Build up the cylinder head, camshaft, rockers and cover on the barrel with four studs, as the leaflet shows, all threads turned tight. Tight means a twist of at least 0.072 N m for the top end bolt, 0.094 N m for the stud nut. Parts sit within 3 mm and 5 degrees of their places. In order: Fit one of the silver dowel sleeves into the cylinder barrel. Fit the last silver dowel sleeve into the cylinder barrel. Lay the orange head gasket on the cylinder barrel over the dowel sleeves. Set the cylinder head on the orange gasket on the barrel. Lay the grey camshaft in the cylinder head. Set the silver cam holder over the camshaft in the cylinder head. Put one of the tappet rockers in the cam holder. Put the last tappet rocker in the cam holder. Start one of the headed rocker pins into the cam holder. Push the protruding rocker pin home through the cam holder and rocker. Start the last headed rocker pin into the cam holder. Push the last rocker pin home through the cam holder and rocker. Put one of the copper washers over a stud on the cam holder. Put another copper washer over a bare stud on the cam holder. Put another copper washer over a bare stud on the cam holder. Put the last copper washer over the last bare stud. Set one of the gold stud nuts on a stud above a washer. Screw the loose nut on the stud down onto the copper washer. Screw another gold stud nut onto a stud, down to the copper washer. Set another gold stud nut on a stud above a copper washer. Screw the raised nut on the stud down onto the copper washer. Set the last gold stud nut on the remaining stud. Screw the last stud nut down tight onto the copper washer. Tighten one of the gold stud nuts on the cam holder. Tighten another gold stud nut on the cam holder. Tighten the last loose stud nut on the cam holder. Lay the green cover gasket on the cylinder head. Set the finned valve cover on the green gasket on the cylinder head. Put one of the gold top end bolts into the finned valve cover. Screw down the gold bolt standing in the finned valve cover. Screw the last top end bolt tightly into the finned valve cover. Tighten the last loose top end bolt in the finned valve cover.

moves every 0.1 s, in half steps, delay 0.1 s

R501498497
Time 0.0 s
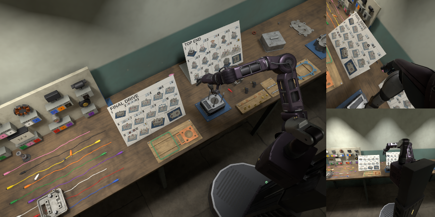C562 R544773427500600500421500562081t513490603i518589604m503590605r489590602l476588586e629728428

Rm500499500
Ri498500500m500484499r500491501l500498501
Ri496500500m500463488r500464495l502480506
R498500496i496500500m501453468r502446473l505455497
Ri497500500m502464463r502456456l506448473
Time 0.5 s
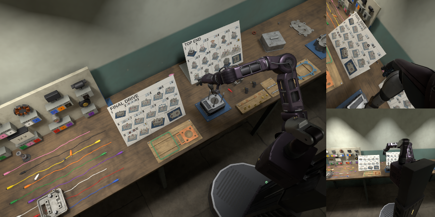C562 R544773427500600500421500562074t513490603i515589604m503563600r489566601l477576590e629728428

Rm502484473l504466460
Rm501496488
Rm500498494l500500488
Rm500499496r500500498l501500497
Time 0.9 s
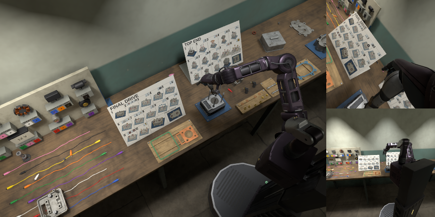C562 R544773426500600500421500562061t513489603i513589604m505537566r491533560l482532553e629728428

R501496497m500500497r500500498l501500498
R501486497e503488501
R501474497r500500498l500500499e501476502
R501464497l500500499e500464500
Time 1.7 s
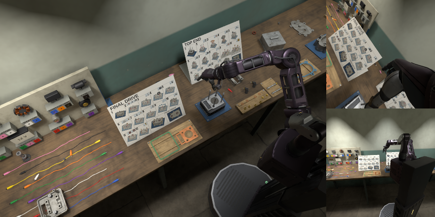C562 R544761426500600500421500562061t513489603i513589604m505537563r491533556l482533550e629719428

R501458497e501458502
R499456498e502456499
R501460497e500460500
R501460497e501462502
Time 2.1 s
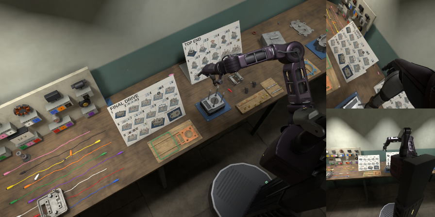C562 R544752427500600500421500562061t513489603i513589604m505537563r491534556l482533550e629709427

R501458497e500460500
R499460498e500460500
R498460496e500460500
R500460496e501460502
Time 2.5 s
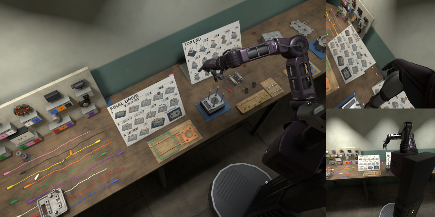C562 R544743427500600500421500562061t513489603i513589604m505537563r491534556l482533550e629701427

R500456496e501458502
R501458497e501458502
R501456497e502456499
R501456497e502458499
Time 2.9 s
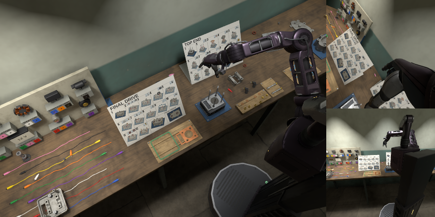C562 R544734427500600500421500562061t513489603i513589604m505537563r491534556l482533550e629692428

R500464496e501462502
R498476496e499468503
R499488498e499482503
hold
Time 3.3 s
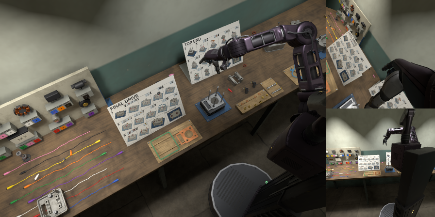C562 R544727427500600500421500562061t513489603i513589604m505537563r491534556l482533550e629683428

hold
Rt500502501i500498501
Rt500509500i499491499
Rt500512496i500489497
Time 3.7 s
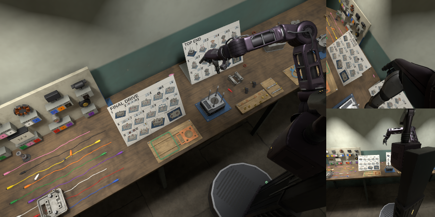C562 R544727427500600500421500562060t513490603i513588604m505537563r491534556l482533550e629682428

Rt500512494i500488491
Ri500489487
Ri500490490
Ri501490495
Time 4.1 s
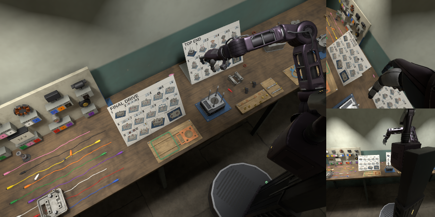C562 R544727427500600500421500562030t517511604i513570594m505537563r491534556l482533550e629682428

Rt498495490i501490499
Rt499500487i501495500
Rt500509491i500495500
Rt501511494i501496500
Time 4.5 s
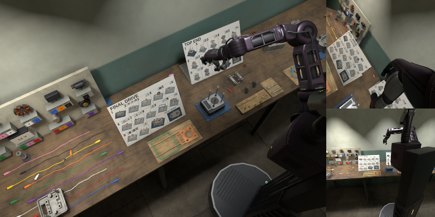C562 R544727427500600500421500562029t513507594i514560591m505537563r491534556l482533550e629682428

Rt501511497i500497500
Rt500504499
hold
Rt500501500
Rt501503500
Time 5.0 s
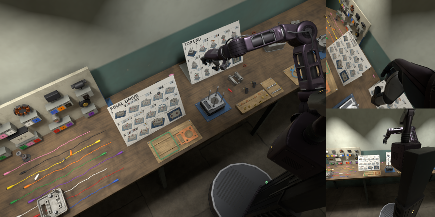C562 R544727427500600500421500562017t513518590i514557592m505537563r491534556l482533550e629682428

Rt501504500
Rt501504499i501495498m500500499r500500499
Rt500499500i500499500m500499500r500500499
Rt500503499i501496499m500500499
